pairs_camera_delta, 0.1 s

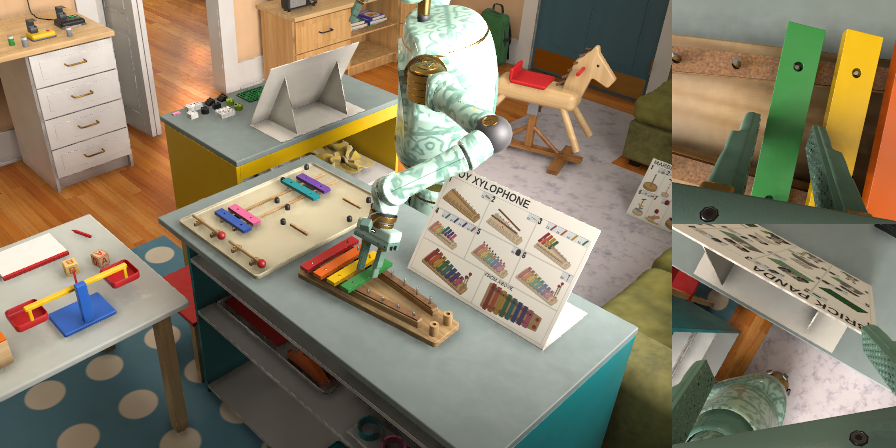R 63 -741 2485, -41 73 54, 10 -55 83, 110. L 80 113 1762, -25 92 29, -70 -38 61, 36. Base. Camera 1127, 0 -84 -55

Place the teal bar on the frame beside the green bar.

R: position x=+0 y=-1 z=+0 rotation rx=+0.0 ry=-0.1 rz=+0.2 | L: position x=-9 y=-33 z=+6 rotation rx=-0.1 ry=+1.5 rz=+1.0 | base forward=+0 left=+0 turn_left=+0.0
